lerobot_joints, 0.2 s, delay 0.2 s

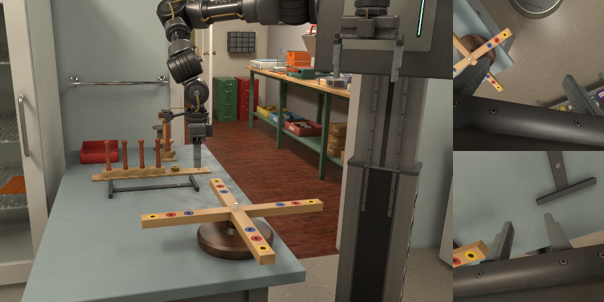R joints 71 82 -114 124 -53 -25 -1, 260 -475 926, 0 0 -100, -82 -58 0, 46. L joints 128 -3 -102 128 -56 21 -137, 317 -1 1215, 0 0 -100, 0 100 0, 110. Torso joints 895. Base. Camera 1265 197 1300, -84 -48 -27, -50 87 1
{"right_j1.pos": 70.6, "right_j2.pos": 82.3, "right_j3.pos": -113.7, "right_j4.pos": 124.2, "right_j5.pos": -53.5, "right_j6.pos": -24.7, "right_j7.pos": -1.3, "right_grip.pos": 42, "left_j1.pos": 127.8, "left_j2.pos": -2.8, "left_j3.pos": -101.9, "left_j4.pos": 127.8, "left_j5.pos": -55.5, "left_j6.pos": 21.5, "left_j7.pos": -136.7, "left_grip.pos": 100, "t1.pos": 895.4, "forward.pos": 0.0, "left.pos": 0.0, "turn_left.pos": 0.0}

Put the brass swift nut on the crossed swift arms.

{"right_j1.pos": 67.0, "right_j2.pos": 97.2, "right_j3.pos": -118.6, "right_j4.pos": 113.9, "right_j5.pos": -40.3, "right_j6.pos": -15.6, "right_j7.pos": -23.2, "right_grip.pos": 42, "left_j1.pos": 127.8, "left_j2.pos": -2.7, "left_j3.pos": -101.9, "left_j4.pos": 127.8, "left_j5.pos": -55.6, "left_j6.pos": 21.5, "left_j7.pos": -136.8, "left_grip.pos": 100, "t1.pos": 895.3, "forward.pos": 0.0, "left.pos": 0.0, "turn_left.pos": 0.0}
